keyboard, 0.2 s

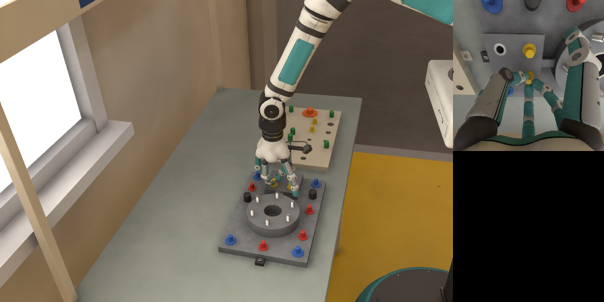R 72 873 1122, 0 100 0, -95 0 -33, 12, tips 0 -13 146, 89 -29 145, 9 11 146, -8 12 146, -90 -29 145. Base. Camera 942, -5 56 83, 100 8 0

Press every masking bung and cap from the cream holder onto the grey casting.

> d4 r19 w8 q1 z15 thumb 0 -7 1 index 12 -4 -7 middle 4 6 0 ring -4 5 1 little -10 -4 -6
